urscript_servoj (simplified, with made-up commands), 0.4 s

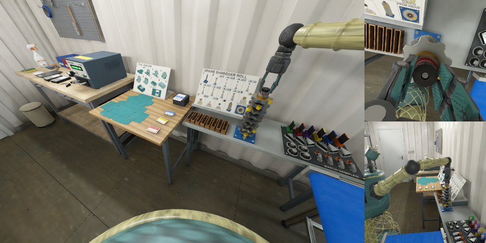R joints 138 42 42 83 -55 -84 -128, 808 -385 329, 0 1 -100, -46 -89 -1, 38. Torso joints 558. Base. Camera 134 8 616, 76 8 -64, 11 -99 0
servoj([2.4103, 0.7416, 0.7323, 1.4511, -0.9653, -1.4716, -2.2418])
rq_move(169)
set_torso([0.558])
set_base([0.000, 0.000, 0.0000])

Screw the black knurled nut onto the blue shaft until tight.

servoj([2.4771, 0.6775, 0.5921, 1.4519, -0.8675, -1.4021, -1.4345])
rq_move(192)
set_base([0.000, 0.000, -0.0003])
